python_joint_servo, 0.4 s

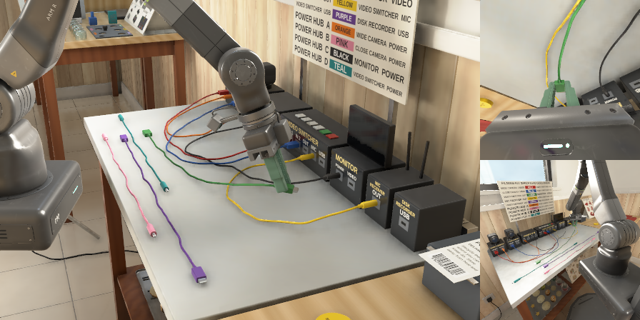R joints 1 42 93 -12 25 24, 614 -93 75, 34 -9 -93, 26 97 0, 19. Torso joints 430. Camera 549 -1052 534, -1 92 -40, 100 1 0
arm.servo_j([0.019, 0.727, 1.628, -0.203, 0.438, 0.411])
arm.gripper.move(0.019)
torso.move(0.430)

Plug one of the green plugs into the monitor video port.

arm.servo_j([0.025, 0.774, 1.482, 0.072, 0.465, -0.124])
arm.gripper.move(0.000)
